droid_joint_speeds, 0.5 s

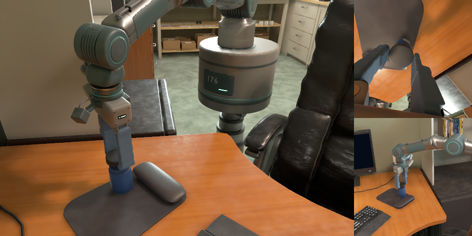R joints -9 74 34 -6 74 -157, 788 84 98, -2 -9 -100, -21 -97 9, 54. Torso joints 177. Camera 1096 528 468, -68 -55 -48, -63 78 -1

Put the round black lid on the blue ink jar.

[0.00, 0.03, 0.00, 0.00, -0.03, 0.01, 0.51, 0.000]
